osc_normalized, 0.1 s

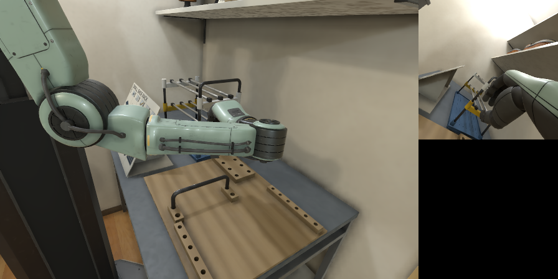R 169 436 244, -55 39 -74, -68 31 67, 21, tips 19 36 149, 30 76 150, 8 76 150, -13 48 79. Base. Camera 543 -35 524, -58 67 -46, 74 67 5

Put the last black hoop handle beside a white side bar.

[0.055, -0.089, -0.104, -0.026, -0.020, 0.031, 0.63, 0.000, 0.000, 0.000, 0.000, 0.000, 0.000, 0.000, 0.000, 0.000, 0.000, 0.000, 0.000, 0.000, 0.000, 0.000]
